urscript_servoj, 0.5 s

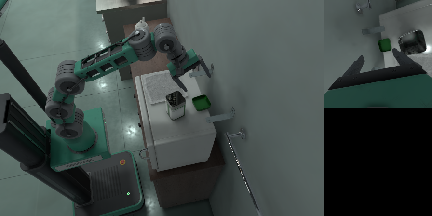R joints 8 7 15 55 1 77 80, 635 -83 1308, 45 -7 -89, -89 -2 -45, 100. Torso joints 541. Camera 367 -656 2020, 11 56 -82, 96 -27 -5
servoj([0.1376, 0.1194, 0.2567, 0.9538, 0.0240, 1.3367, 1.4003])
rq_move(23)
set_torso([0.541])

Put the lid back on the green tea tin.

servoj([0.1405, 0.1659, 0.2508, 0.9154, 0.0104, 1.3555, 1.8029])
